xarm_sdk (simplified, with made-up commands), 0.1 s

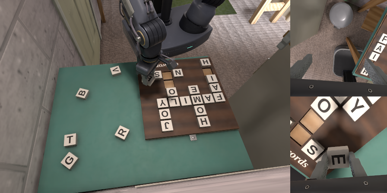R 351 -266 77, 0 0 -100, 59 -81 0, 41. L 501 200 245, 0 0 -100, 0 -100 0, 110. Base. Camera 697 -434 615, -44 20 -88, 38 92 1
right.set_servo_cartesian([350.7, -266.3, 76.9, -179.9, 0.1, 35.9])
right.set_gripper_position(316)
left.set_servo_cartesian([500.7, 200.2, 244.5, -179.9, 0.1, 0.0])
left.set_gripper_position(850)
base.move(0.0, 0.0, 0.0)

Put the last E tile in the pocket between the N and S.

right.set_servo_cartesian([340.1, -219.2, 76.3, -179.9, 0.2, 52.9])
right.set_gripper_position(255)
left.set_servo_cartesian([500.7, 200.3, 244.5, -180.0, 0.1, 0.0])
base.move(0.0, 0.1, 0.0)
